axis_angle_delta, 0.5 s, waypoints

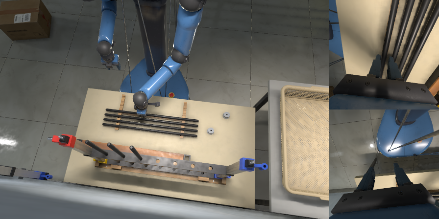R 140 -209 737, -7 0 -100, -8 100 1, 54. L 381 10 653, 0 0 -100, 100 0 0, 22. Base. Camera 820 217 2010, -33 -6 -94, -13 99 -2

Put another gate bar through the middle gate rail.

right position: 0.0 0.0 0.0
left position: 0.0 0.0 -3.4; rotation: -0.57 -0.67 0.47 0.1
base: 0.0 0.0 0.0
